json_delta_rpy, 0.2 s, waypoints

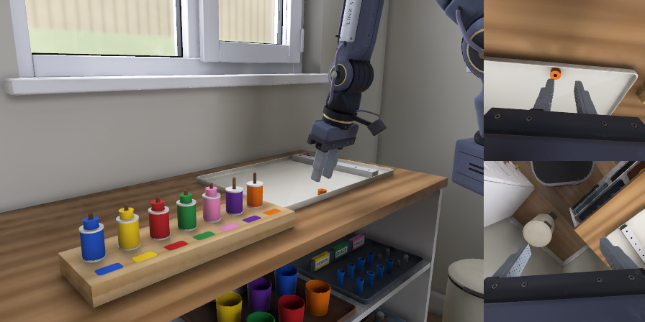R 377 -10 291, 0 0 -100, 0 100 0, 110. L 301 420 60, 20 16 -97, -61 79 1, 31. Base. Camera -527 665 289, 97 -8 -23, -8 -100 0

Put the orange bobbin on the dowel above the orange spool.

{"right": {"rotation": {"roll": 0.1, "pitch": 0.0, "yaw": 0.0}}, "left": {"position": {"x": 13.6, "y": -8.7, "z": -12.1}, "rotation": {"roll": -0.4, "pitch": -0.3, "yaw": -1.4}}, "base": {"forward": 0.0, "left": 0.1, "turn_left": 0.0}}
